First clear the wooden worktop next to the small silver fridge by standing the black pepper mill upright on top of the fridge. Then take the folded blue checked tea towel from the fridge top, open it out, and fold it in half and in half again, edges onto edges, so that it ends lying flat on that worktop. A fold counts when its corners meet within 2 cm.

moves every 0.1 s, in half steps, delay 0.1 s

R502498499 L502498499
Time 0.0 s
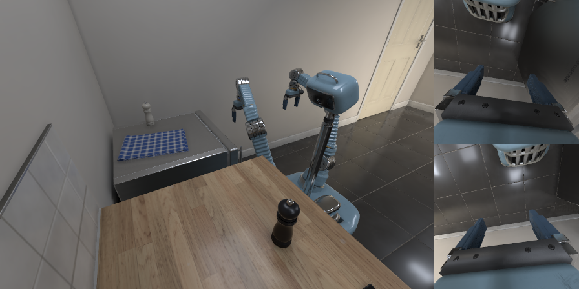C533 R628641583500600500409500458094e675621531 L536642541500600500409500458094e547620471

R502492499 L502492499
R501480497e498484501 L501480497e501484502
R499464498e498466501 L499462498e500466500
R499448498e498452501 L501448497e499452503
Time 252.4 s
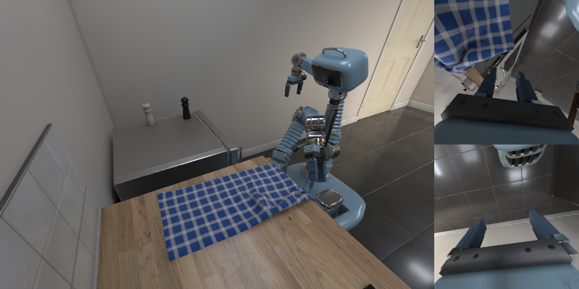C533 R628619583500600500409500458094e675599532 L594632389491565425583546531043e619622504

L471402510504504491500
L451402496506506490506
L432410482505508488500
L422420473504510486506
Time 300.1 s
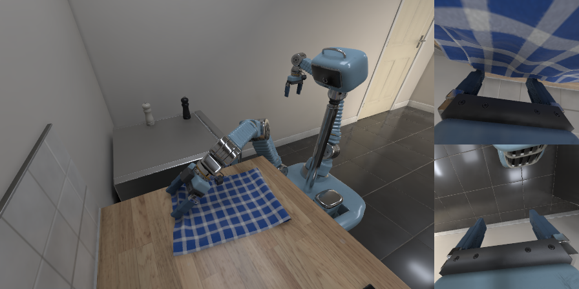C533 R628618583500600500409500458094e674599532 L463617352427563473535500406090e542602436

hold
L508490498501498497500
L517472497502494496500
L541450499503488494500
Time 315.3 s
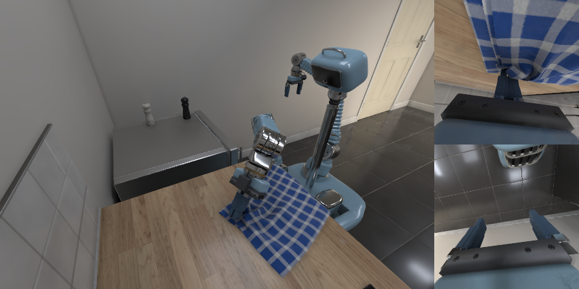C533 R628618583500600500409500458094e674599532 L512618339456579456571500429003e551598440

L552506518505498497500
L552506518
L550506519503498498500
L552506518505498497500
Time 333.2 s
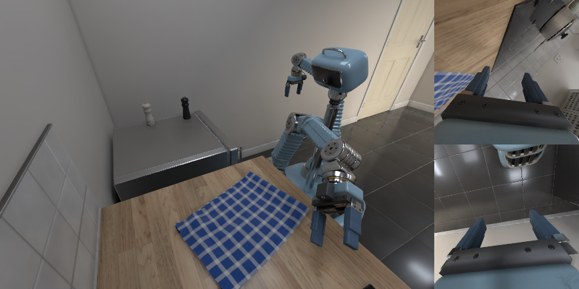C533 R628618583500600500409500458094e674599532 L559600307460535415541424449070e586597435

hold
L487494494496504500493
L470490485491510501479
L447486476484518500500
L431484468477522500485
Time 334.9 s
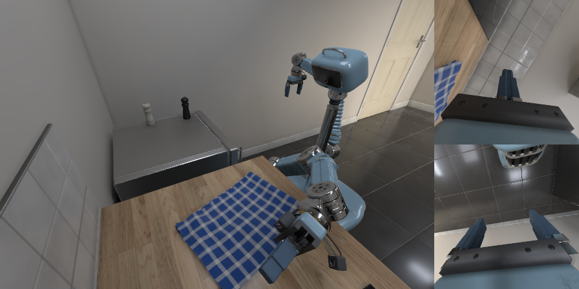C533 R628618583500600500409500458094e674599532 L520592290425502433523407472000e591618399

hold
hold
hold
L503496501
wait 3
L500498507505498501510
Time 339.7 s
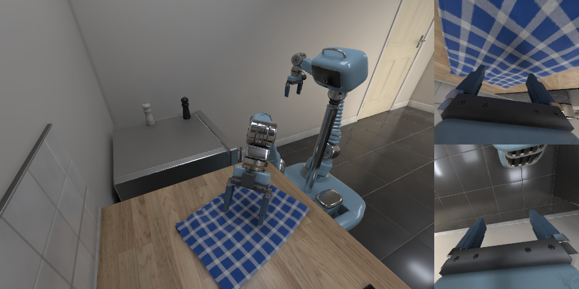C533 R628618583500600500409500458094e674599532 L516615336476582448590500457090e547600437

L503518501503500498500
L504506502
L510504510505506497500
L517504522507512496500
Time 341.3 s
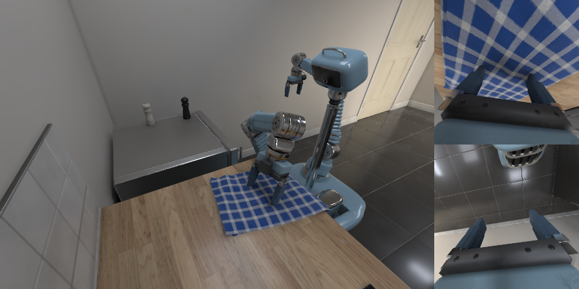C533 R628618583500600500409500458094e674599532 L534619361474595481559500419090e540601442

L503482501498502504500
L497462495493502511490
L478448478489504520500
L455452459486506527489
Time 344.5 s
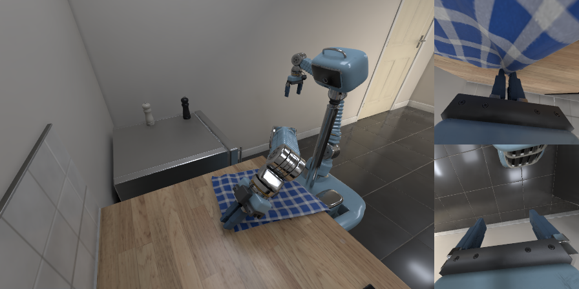C533 R628618583500600500409500458094e674599532 L504618333434572477537504407011e564603419

L497506506502500499494
L498506504501502497495
L498498501
L500488500502500499500
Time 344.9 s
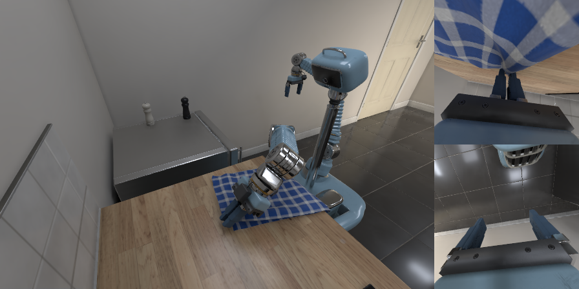C533 R628618583500600500409500458094e674599532 L503618335434572476537503407011e563602421

L500482500
L500480500
L502484499
hold
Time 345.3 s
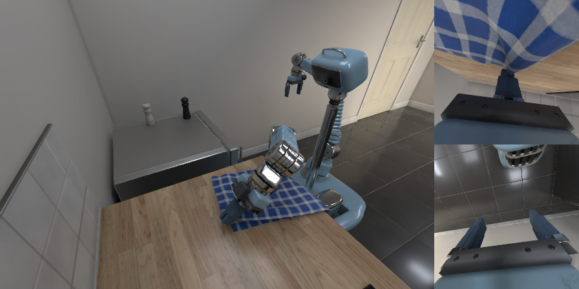C533 R628618583500600500409500458094e674599532 L503615335435572477537504407003e563603419

hold
hold
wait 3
L514496504497500499500
L527496507496500498500
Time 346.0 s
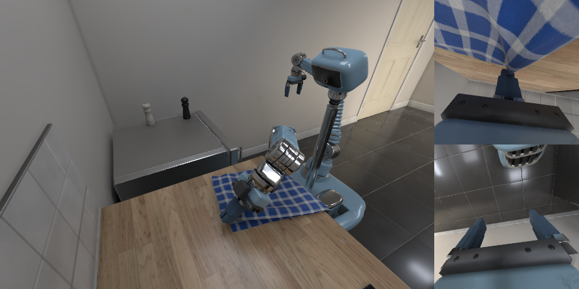C533 R628618583500600500409500458094e674599532 L503614335435572477537504407003e563603418

L535502508495500496500
L534512506497500495500
L521520504
L510522501
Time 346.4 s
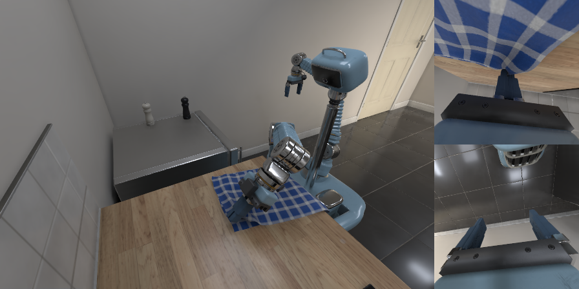C533 R628618583500600500409500458094e674599532 L509616336437573475537500407003e564601423

L503516501
hold
hold
hold
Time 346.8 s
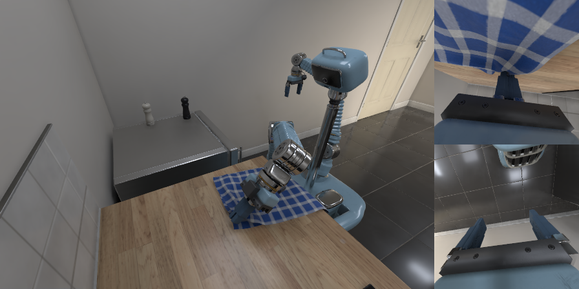C533 R628618583500600500409500458094e674599532 L510617336436573474537500407003e563600425

hold
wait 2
L513508506501500497500
L527508514501500495500
L541506523500498493500
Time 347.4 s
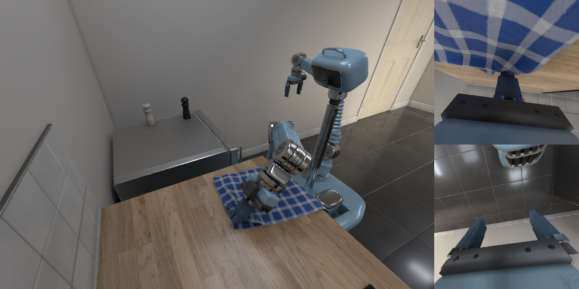C533 R628618583500600500409500458094e674599532 L510617337436573474537500407003e563600426

L546506524499498491500
L546508524498498492500
L546508524498498492500
L547506526499498494500
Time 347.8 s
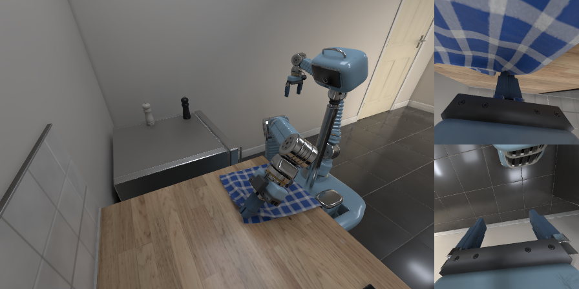C533 R628618583500600500409500458094e674599532 L518617341440575472539497408003e558598433

L547506526500498493500
L547506526500498493500
L546506524499498491500
L541506523498498492500
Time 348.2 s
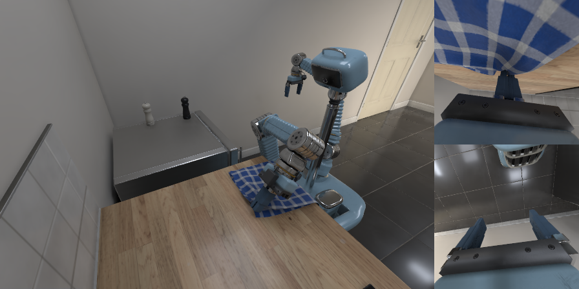C533 R628618583500600500409500458094e674599532 L527617346443576470540494409003e548599437

L534506519499498494500
L521506513
hold
hold
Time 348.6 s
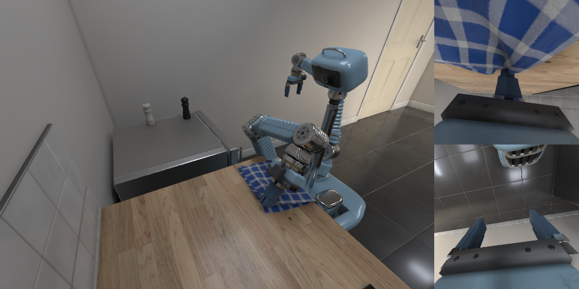C533 R628618583500600500409500458094e674599532 L534617349445577468541491409003e541601438

hold
hold
hold
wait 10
L488506491500498500500
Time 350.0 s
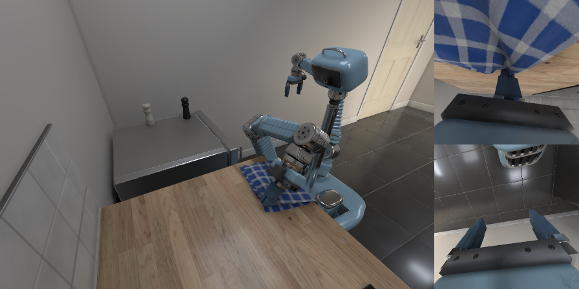C533 R628618583500600500409500458094e674599532 L534617350446577468541491409003e542601438

L474506483498496501500
L460506475498494501500
L453506471497494502500
L452506470497494502500
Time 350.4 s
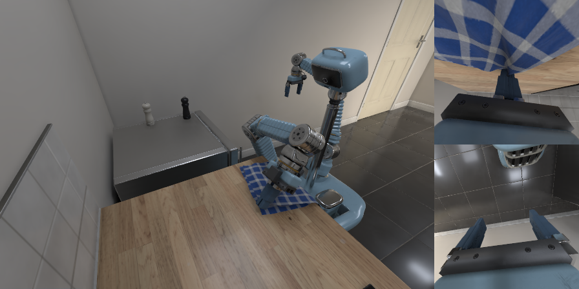C533 R628618583500600500409500458094e674599532 L529617347446577465544491411003e541602438

L451506471497494502500
L450506469497494502500e501500502
L450506469495492503500e501500502
L449506467496492505500
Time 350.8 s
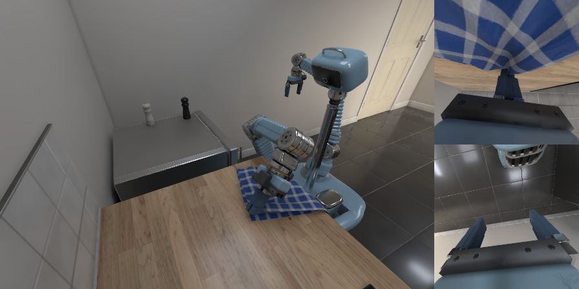C533 R628618583500600500409500458094e674599532 L521617342446575461548489413003e541602438

L449508467496492505500
L446508467496492505500
L446508467496490505500e506498494
L442506467496490505500e495504491
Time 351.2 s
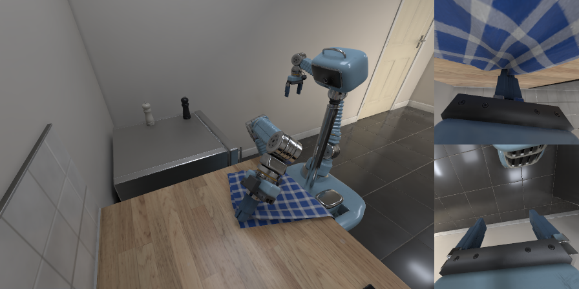C533 R628619583500600500409500458094e674599532 L511617335446571455554488417003e544601437

L442506464496488505500e471516487
L441508462497488506500
L441508462495488507500
L441508462495488507500
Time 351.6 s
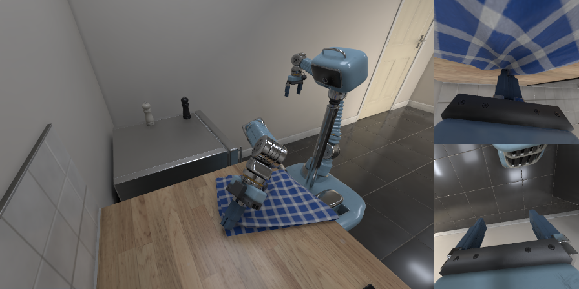C533 R628618583500600500409500458094e674599532 L503617330447568450560488421003e540603435

L442508464496486509500
L446508467498488508500
L454508473499490505500
L468508481499494503500
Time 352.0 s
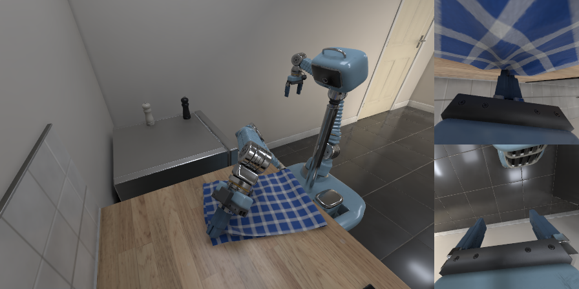C533 R628618583500600500409500458094e674599532 L494617324448564443567489427003e533608431

hold
hold
hold
L480508498498502501500
L467508496494504501500
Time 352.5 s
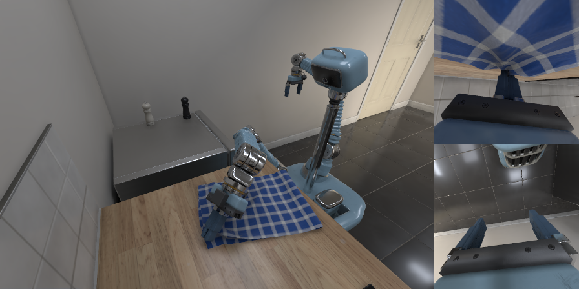C533 R628618583500600500409500458094e674599532 L491617323449563442569489428003e531609430

L460508495492504502500
L463508496494504501500
L473508497
L483508498498502501500
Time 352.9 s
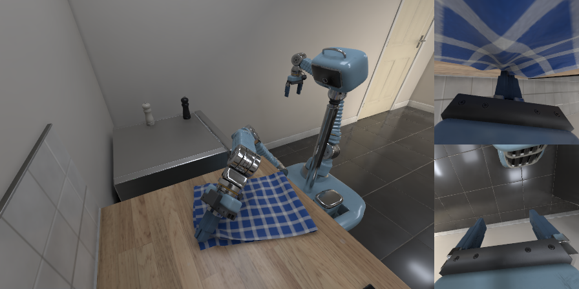C533 R628618583500600500409500458094e674599532 L486617322447560439568486428003e530610431

L493498500498502504500
L498486501496504505500
L501478502494506506500
L504472502492506507500
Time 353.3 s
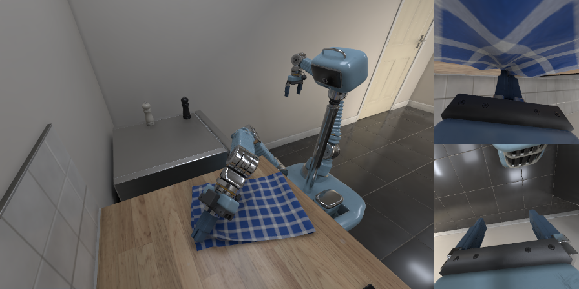C533 R628618583500600500409500458094e674599532 L485616322445557439567486427003e530609432

L504478502
L504486500498502504521
L508492493
L511492487500500500538
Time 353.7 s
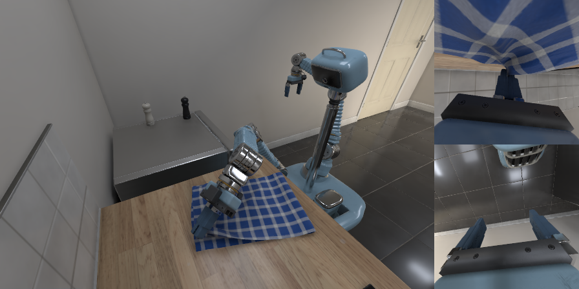C533 R628618583500600500409500458094e674599532 L485613322442554439565485426010e533608432

L513488486
L512482489500500500519
L516472495497500502500
L521462500491498505507
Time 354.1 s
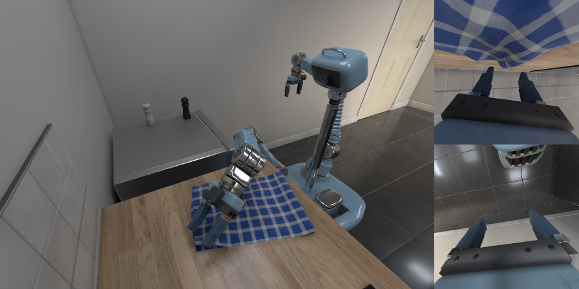C533 R628618583500600500409500458094e674599532 L487611320442554439565485426057e532609429

L525458504489498504500
L524462505490498503500
L516474504494498501500
hold
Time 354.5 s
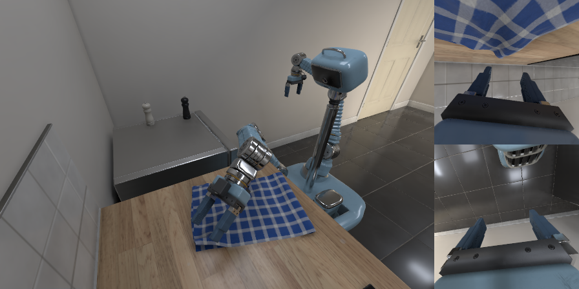C533 R628618583500600500409500458094e674599532 L491604320442549435566482427064e535607431

hold
hold
L496502509505498504487
L487508521510498506467e502494515
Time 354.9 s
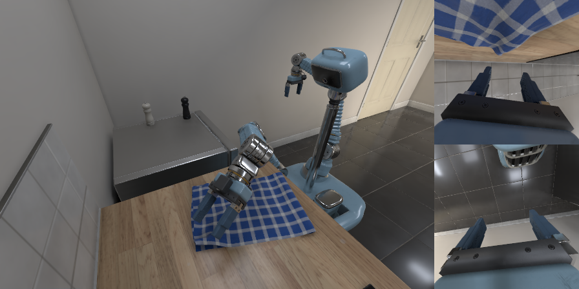C533 R628618583500600500409500458094e674599532 L492603321442548434567482428064e536606432

L478512534517496509500e505490520
L475514537519496510470e512488521
L474518538519496510500e522482522
L476522535517498506497e512488521
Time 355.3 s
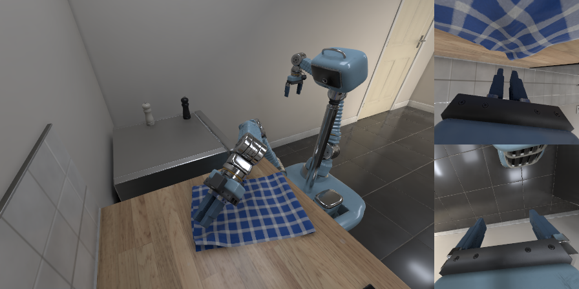C533 R628618583500600500409500458094e674599532 L487606327441551438569493428015e537604436

L479526528514498504500
L485530518
L493530511503500498500
L496530505
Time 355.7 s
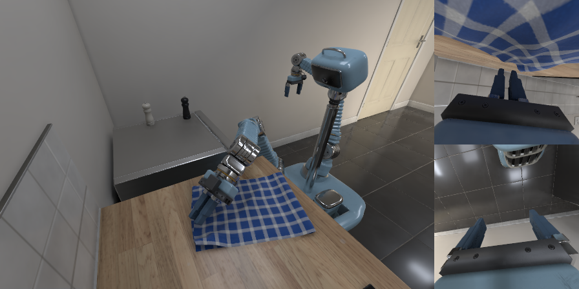C533 R628618583500600500409500458094e674599532 L483612332440554441570500429014e538603440

L501528502503500498500
L502526499503500498500
L502514499
L503502498
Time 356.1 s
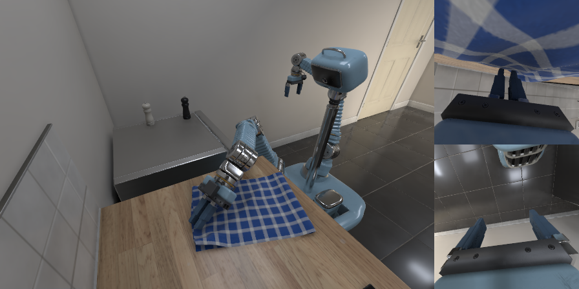C533 R628618583500600500409500458094e674599532 L483617332441556442570500429014e536603441

L503488498500498500500
L504474495498498501500
L505460488498496504500
L507454480496494505500e515498478
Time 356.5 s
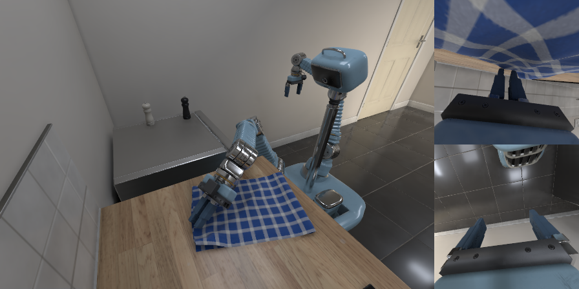C533 R628618583500600500409500458094e674599532 L483613331441555441571500430014e537603440

L509462467498490504500e493510472
L508478458498486501500e468526468
L509496451500484500500
L511504452500486500500
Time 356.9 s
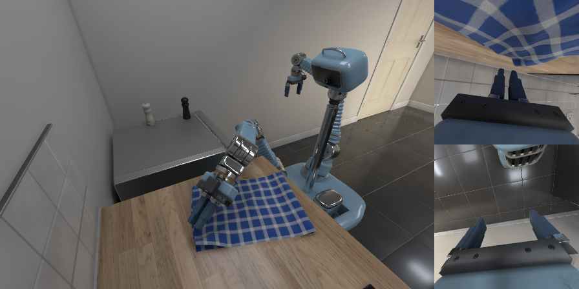C533 R628618583500600500409500458094e674599532 L484609325445554436576500435014e535605436

L510512462500490500500
L509520476502496499500
L506526487502498499500
L507526492502500499500
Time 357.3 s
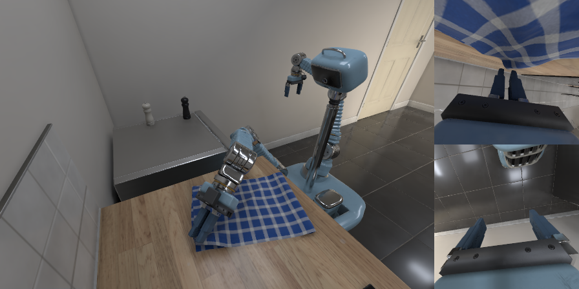C533 R628618583500600500409500458094e674599532 L485612319449555434579500439014e530610430

L505526493502500499500
L504522495503500498500
L505514497
hold
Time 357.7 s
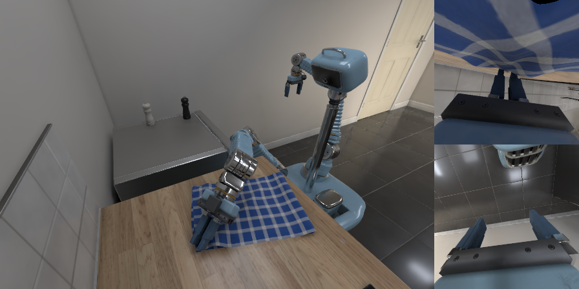C533 R628618583500600500409500458094e674599532 L486617318449556434579500439014e529610430

hold
hold
L502496499499500498500
L504482500497500499507
L510468501497500502500
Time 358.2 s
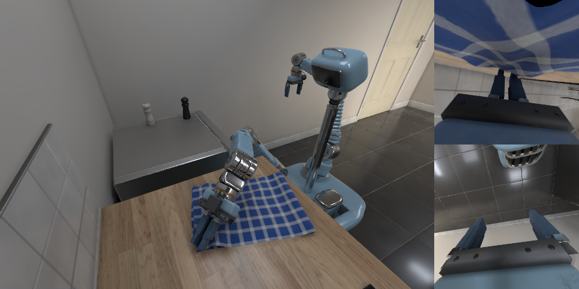C533 R628618583500600500409500458094e674599532 L486617318449555434579500439014e529610430

L516456504496500505526
L526454508496500505500
L533456513495500503529
L536462514497500502500
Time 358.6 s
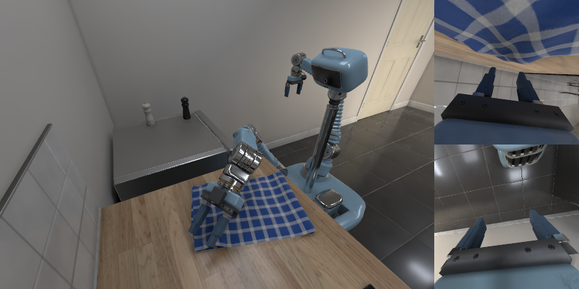C533 R628618583500600500409500458094e674599532 L489610319448553432579500439054e532609431

L532468511497500502500
L522480506e509492508
hold
hold
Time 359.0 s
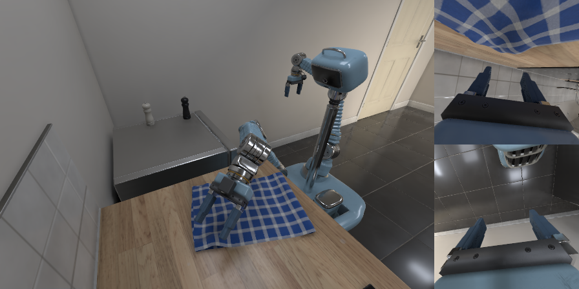C533 R628618583500600500409500458094e674599532 L494605321448551431579500439064e536605434

hold
hold
L509490511501504497503
L517484525503510494509
L530474543504520486500
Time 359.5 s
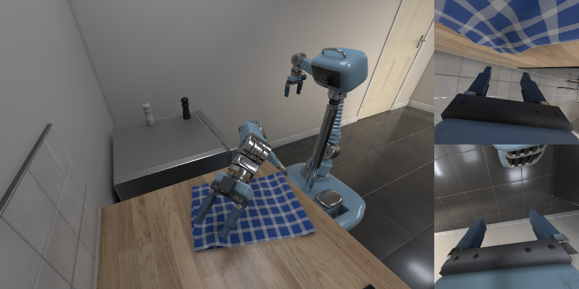C533 R628618583500600500409500458094e674599532 L495604322447551432579499438071e536605434

L536470558503526482506
L542464568504530479500
L545464573506532478507
L545464573508532477500
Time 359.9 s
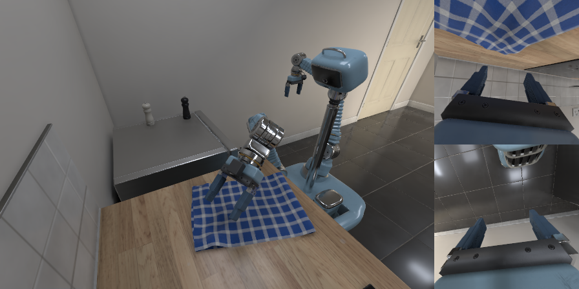C533 R628618583500600500409500458094e674599532 L501598333443559443566492426085e544601436

L545464573508532477505
L543466570506532478500
L540468565507530480503
L532476551504524484500
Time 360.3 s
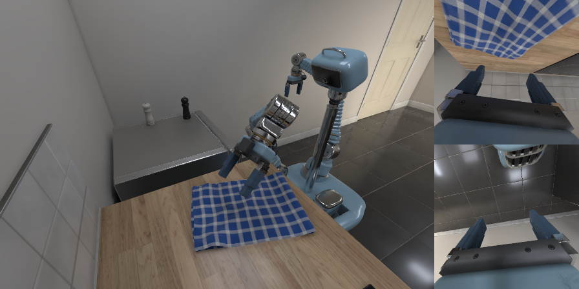C533 R628618583500600500409500458094e674599532 L510592347443570457548486413094e544602434

L525486534505516488500
L513494518
hold
hold
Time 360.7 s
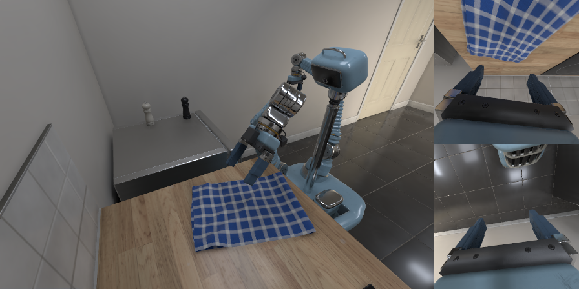C533 R628618583500600500409500458094e674599532 L513589353444575464539485409094e545603429

hold
L514484501499496505500
L527470503497492511500
L547450505492484518500
L560438507491480524500
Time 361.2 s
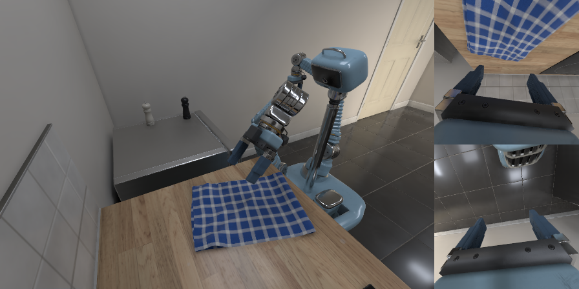C533 R628618583500600500409500458094e674599532 L516586353442572461543486411094e547601432

L571426510488476530500
L574422508488474530500e557470559
L574422508489474532500e560474555
L576422507488474530500e555482547
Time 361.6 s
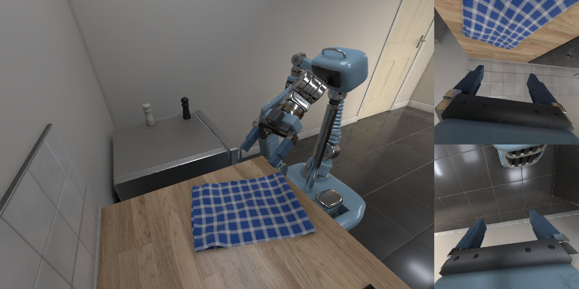C533 R628618583500600500409500458094e674599532 L527574355437558449556489418094e554597440

L574426508489474529500e546486540
L570430508488476528500e534490531
L556444505492480523500e521494520
L540460502493486516500
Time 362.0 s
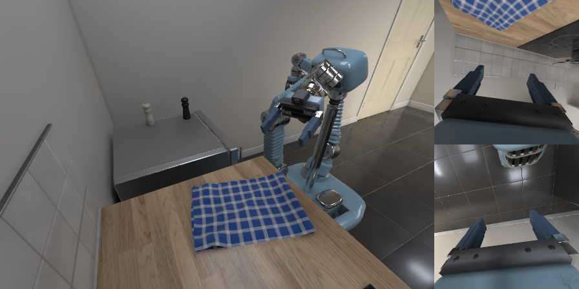C533 R628618583500600500409500458094e674599532 L541561357437542434571496430094e563594448

L520478498
L508490498498498504500
hold
hold
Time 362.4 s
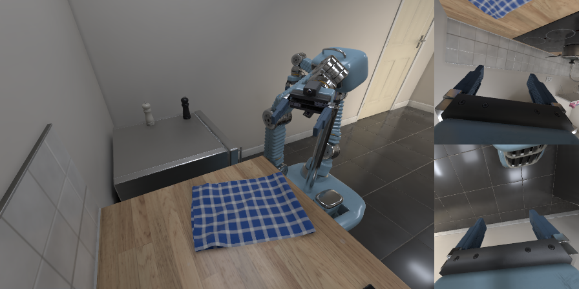C533 R628618583500600500409500458094e674599532 L546556357439535429575499434094e565593450

hold
hold
hold
hold
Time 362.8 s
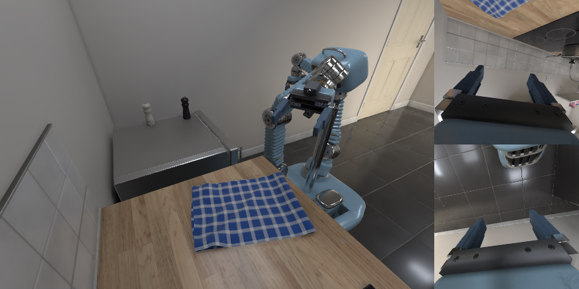C533 R628618583500600500409500458094e674599532 L547555357438534429575499434094e565593450

hold
hold
hold
hold
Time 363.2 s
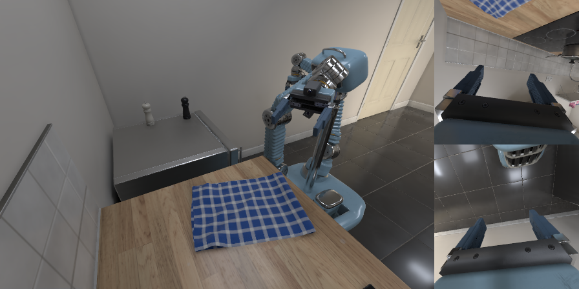C533 R628618583500600500409500458094e674599532 L547555357438535429575499434094e565593450

done
